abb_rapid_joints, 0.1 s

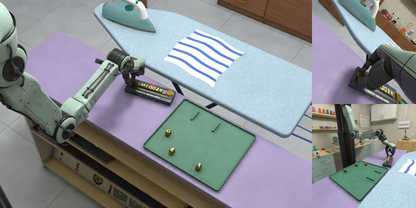R joints -27 11 88 6 -63 -9, 576 299 54, 0 1 -100, 82 58 0, 10, tips 17 35 149, 21 73 151, 8 54 75, -13 52 67. Torso joints 762. Camera 43 -875 1408, 31 57 -76, 87 -49 -1
MoveAbsJ [-27.4,11.3,88.2,5.7,-62.9,-8.8], vmax, fine, tool0;
g_MoveTo 10.0;
Set_thumb [17.2,34.5,149.0];
Set_index [21.2,73.1,150.5];
Set_middle [8.2,54.1,75.3];
Set_ring [-13.4,52.0,67.0];
Set_torso [761.9];

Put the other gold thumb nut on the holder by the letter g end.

MoveAbsJ [-31.5,10.5,89.0,-6.9,-62.8,11.2], vmax, fine, tool0;
g_MoveTo 0.0;
Set_thumb [20.2,54.5,143.0];
Set_index [24.2,53.1,143.5];
Set_middle [8.1,54.2,75.2];
Set_ring [-13.4,52.0,66.9];
